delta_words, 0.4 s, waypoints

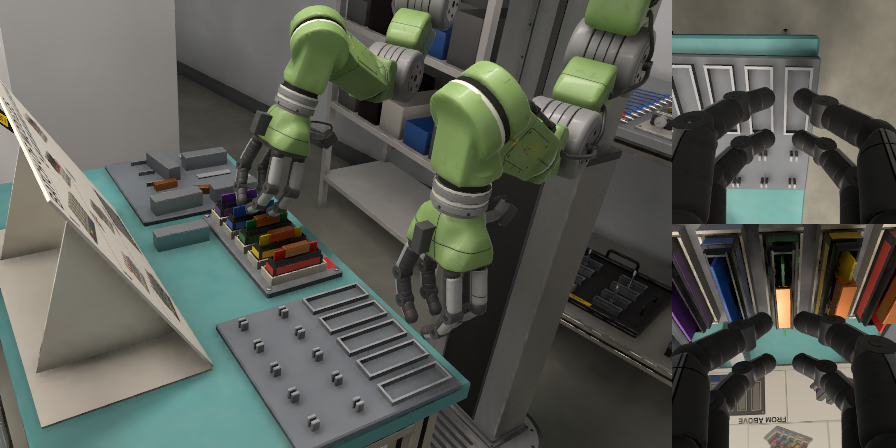R -74 456 817, -29 93 -21, 54 -2 -84, 15, tips 18 -16 147, 18 15 146, -18 14 146, -18 -15 147. L 156 447 565, 0 100 0, 52 0 -85, 13, tips 19 14 146, 18 -15 146, -18 -15 146, -18 15 146. Base. Camera 542, 5 51 86, 100 -10 0

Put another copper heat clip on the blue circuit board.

R left 98 up 4 away 115 tipaway 1 cw 12 open 1t500500500i500500500m500501500r500499500 L right 0 open 1t500500500i500500500m500499500r500500500 B500500500
